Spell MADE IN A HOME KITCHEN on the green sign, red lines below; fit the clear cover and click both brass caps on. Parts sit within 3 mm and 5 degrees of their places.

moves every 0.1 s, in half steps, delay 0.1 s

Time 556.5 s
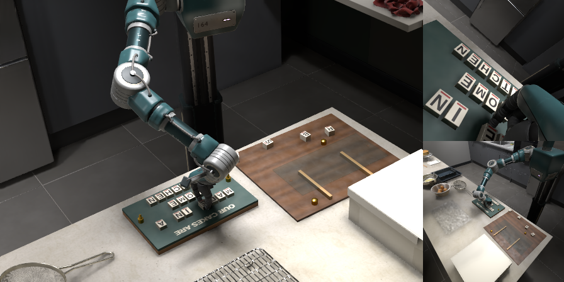C534 R471809618504600502445501584013t516526624i516564625m506545563r490543556l478542551e430723640

Rt500510498i501491498
Rt500503499i500497499
R500498502t500499500i500501500
Rt500499500i500502500
Rt500499500i500502500
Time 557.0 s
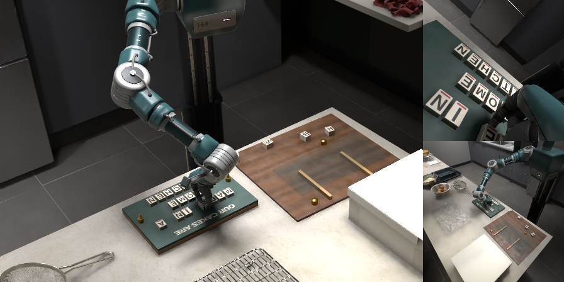C534 R471809618504600502445501584016t516525624i515565625m506545563r490543556l478542551e429723640

R501496504t500498500i500502500
Rt500494500i500507500m500499502r500499501l500499501
R502492502i500508500m500499505r500500503l500499504
R500484502t500497500i500506500m500498507r500499504l500499503
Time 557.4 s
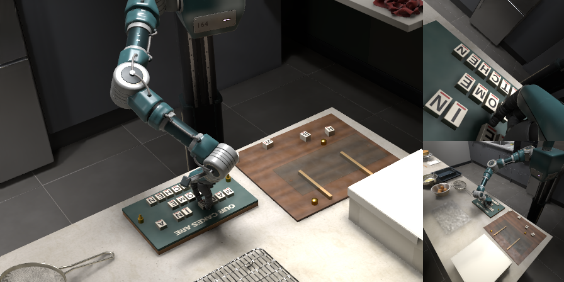C534 R471809618504600502445501584019t515522624i515568625m506545564r490543556l478541551e429723640

R502474502500502500500m500499507r500497505l501499506
R512460504500510500500m500500506r500498506
R523450505500520500500l501499504
R530454504500528500500r500501503
